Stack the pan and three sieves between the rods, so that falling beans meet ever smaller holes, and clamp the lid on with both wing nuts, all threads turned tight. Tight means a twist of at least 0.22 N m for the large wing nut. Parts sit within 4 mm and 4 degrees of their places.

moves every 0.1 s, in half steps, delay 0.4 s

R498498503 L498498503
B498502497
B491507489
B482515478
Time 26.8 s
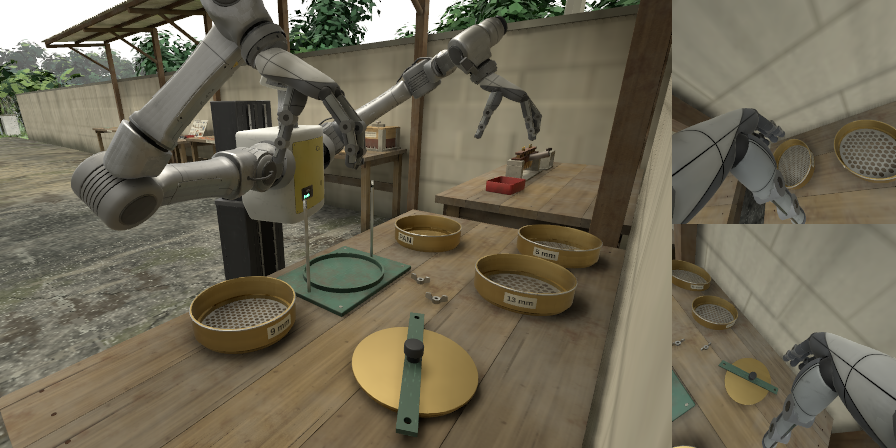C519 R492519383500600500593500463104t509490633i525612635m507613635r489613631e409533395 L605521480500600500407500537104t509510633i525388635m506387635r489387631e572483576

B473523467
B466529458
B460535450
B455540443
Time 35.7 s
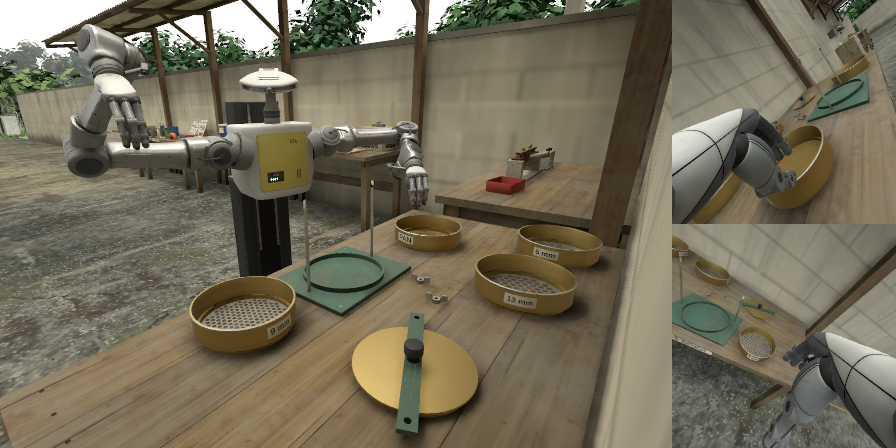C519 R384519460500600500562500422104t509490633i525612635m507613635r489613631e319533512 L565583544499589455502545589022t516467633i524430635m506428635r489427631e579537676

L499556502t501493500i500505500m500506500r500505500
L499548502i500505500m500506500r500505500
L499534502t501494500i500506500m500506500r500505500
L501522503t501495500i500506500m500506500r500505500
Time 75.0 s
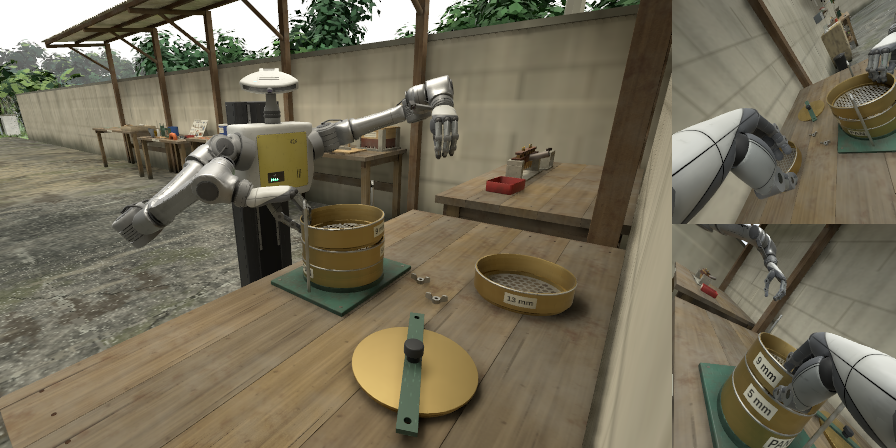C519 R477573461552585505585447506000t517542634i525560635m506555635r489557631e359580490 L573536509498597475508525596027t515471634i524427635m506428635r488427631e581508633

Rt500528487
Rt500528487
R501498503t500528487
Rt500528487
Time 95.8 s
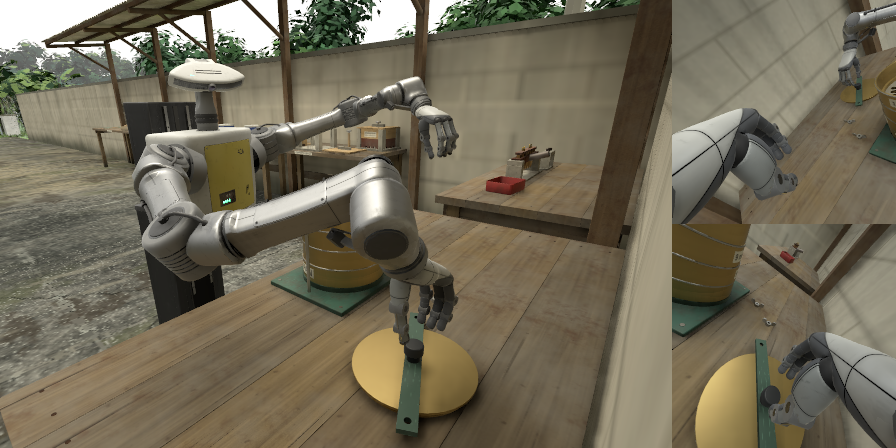C519 R530586373500600500573500569048t513519634i525583635m506583635r488583631e436553388 L571536511511597477457525587030t515472634i525426636m507427635r489426632e515510621

R497538501
R499546502t500503500i500498500m500498500r500498500
R499540502t501506500i500495500m500495500r500495500
R499524502m500495500r500495500
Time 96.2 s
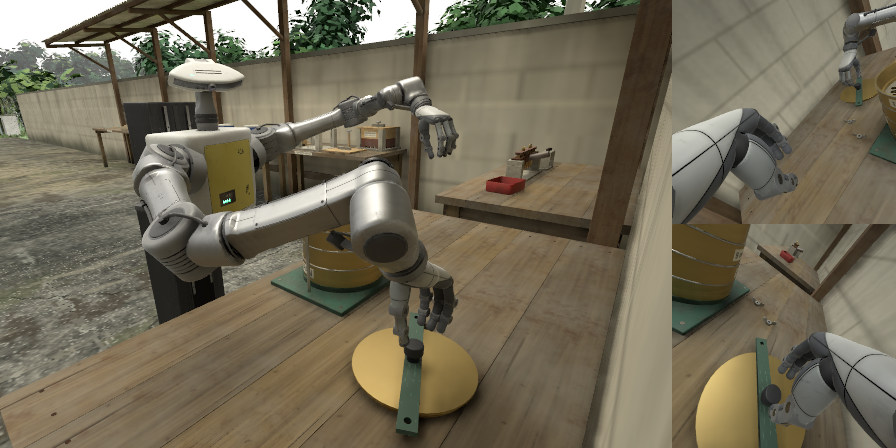C519 R530589373500600500573500569048t513519634i525583635m506583635r488583631e436555389 L571536511511597477457525587030t515472634i525426636m507427635r489426632e515510621

R498510503t501504500i500495500m500495500r500495500
Rt501504500i500495500m500495500r500495500
Ri500495500m500495500r500495500
Rt501503500i500495500m500495500r500495500
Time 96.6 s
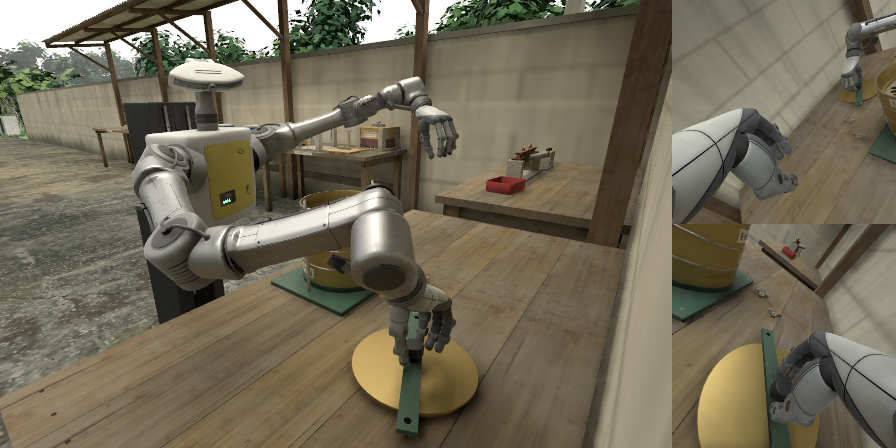C519 R530597372500600500573500569039t514524634i525579635m506578635r488579631e436559389 L571536511511597478457525587030t515472634i525426636m507427635r489426632e515510621

Rt501504500i500495500m500495500r500495500
Ri500495500m500495500r500495500
Rt500499500i500495500m500495500r500495500
Ri500497500m500499500r500495500
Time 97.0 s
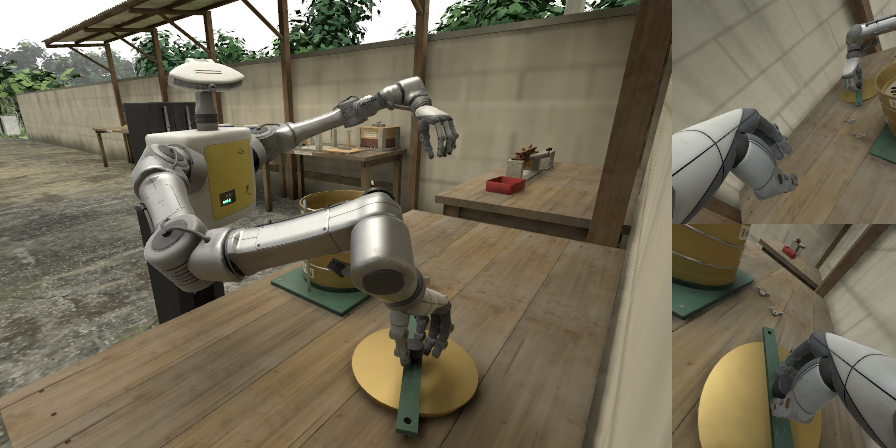C519 R530597373500600500573500569029t515527634i525572635m506572635r489573631e436559389 L571536511511597478457525587030t515472634i525426636m507427635r489426632e515510621

Rt501508498i500497499m500499499r500496500
R497496501t501516496i499494497m500497498
Rt502520495i499491497m500495498
Rt501517496i498490497
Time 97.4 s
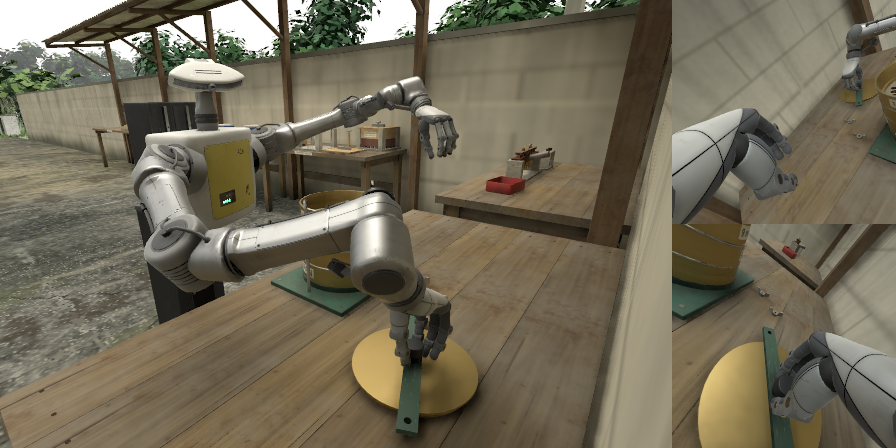C519 R530598373500600500573500569025t515527634i525568636m506568636r489566631e436559389 L571536511511597478457525587030t515472634i525426636m507427635r489426632e515510621

Rt501516496i498489497m500494498r500499500
Rt501516496
R498494503t501516496
R499492504t501516496
Rt501516495
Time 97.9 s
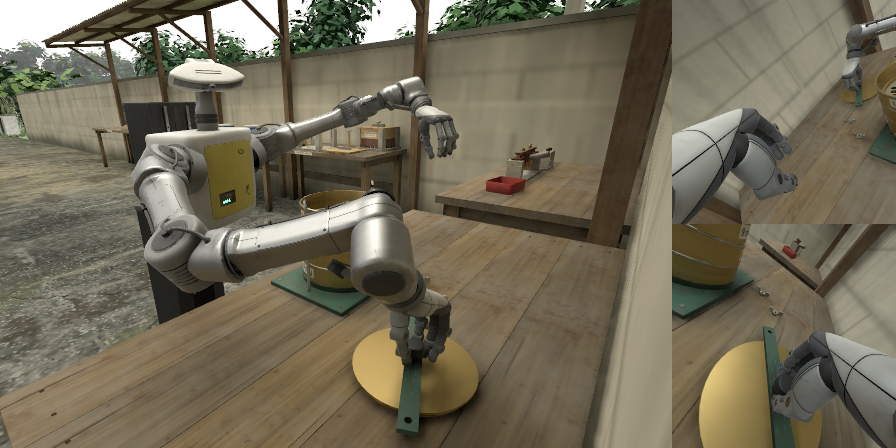C519 R530598372500600500573500569020t515531634i525568635m506568635r489563631e436559389 L571536511511597478457525587030t515472634i525426636m507427635r489426632e515510621

Rt500516495
Rt500516495
Rt500516495i499488496
R497486505t500516495
R496474507t500516495
R494452513t500516496
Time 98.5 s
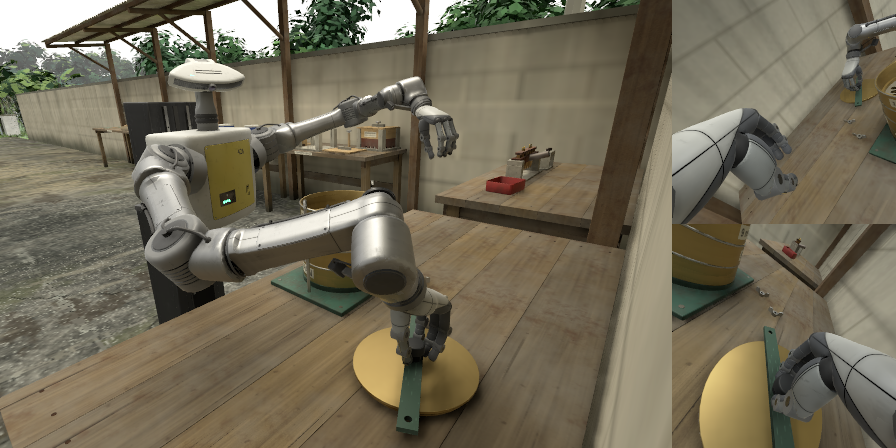C519 R530597373500600500573500569020t515531634i525568635m506568635r489563631e436559389 L571536511511597478457525587030t515472634i525426636m507427635r489426632e515510622

R491424520501502498500t500516496i498489497
R488404533500504500500t500516496
R484396545500506500500t500517495
R484396552500508500500t500517495e486466488
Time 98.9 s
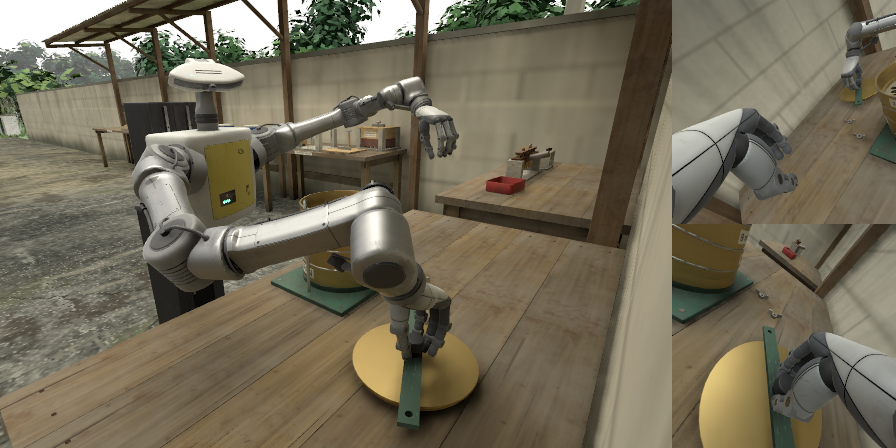C519 R529593374500600500573500569020t515531634i525568635m506567635r489563631e435558389 L571536511511597478457525587030t515472634i525426636m507427635r489426632e515510622

R482398555500508500500t500517495e489466491
R481398557502508501500t500517495e492466494
R480400559503510499500t500517495e499462494
R478406565500510500500t499517495
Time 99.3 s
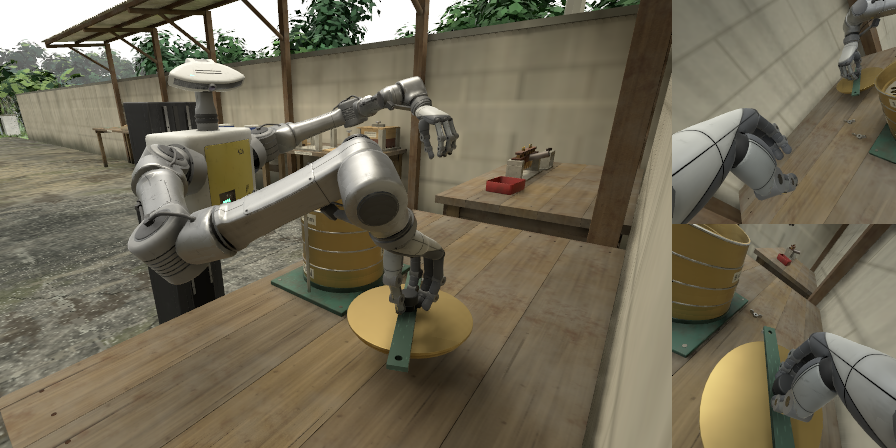C519 R527573382500600500576500565020t515531634i525568635m506567635r489563631e431552385 L571536511511597478457525587030t515472634i525426636m507427635r489426632e515510622

R476416575500512500500t499517495
R474430586502512501500t499517495
R471444594502514501500t499517495
R469456600501516498500t499517495
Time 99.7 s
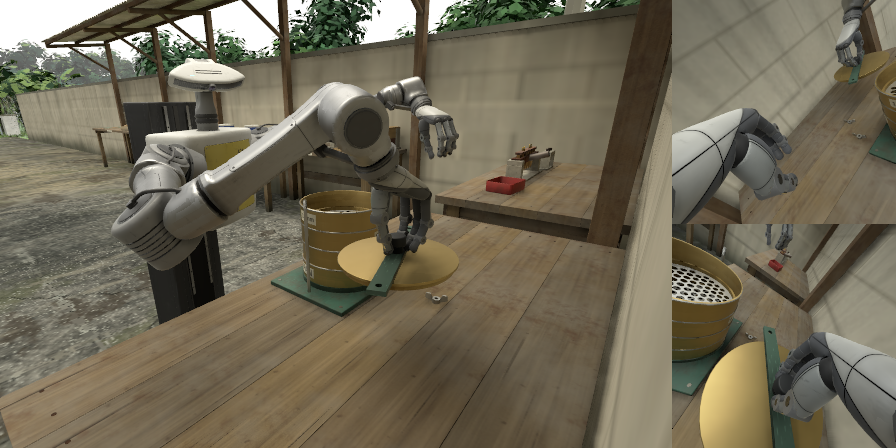C519 R523553395500600500580500560020t515531634i525568635m506567635r489563631e428544383 L571536511511597478457525587030t515472634i525426636m507427635r489426632e515510621

R466464605501516498500t499517495
R465472606502516501500t499517495
R466478608502516501500t499517495m500495498
R468486606502516501500t499517495
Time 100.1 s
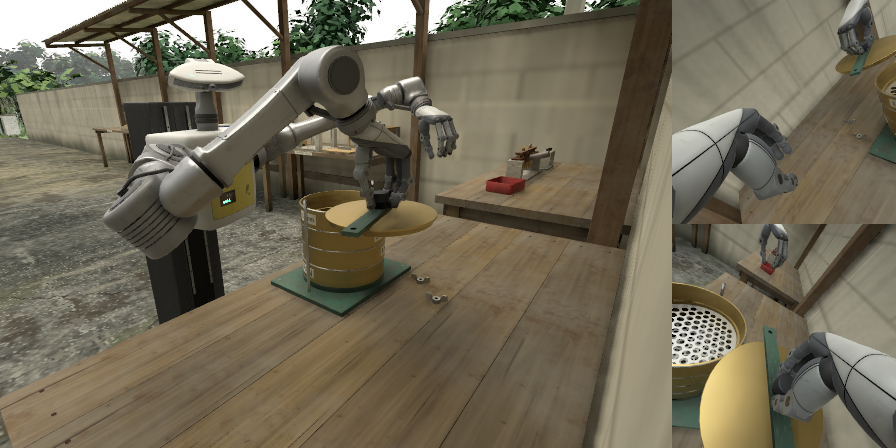C519 R517541414500600499586500551020t515531634i525568635m506567635r489563631e427540383 L571536511511597478457525587030t515472634i525426636m507427635r489426632e515510621

R468492606502514501500t499517495
R470496595501514498500t499517495
R473502580501512498500t499517495
R479502560502508501500t499517495
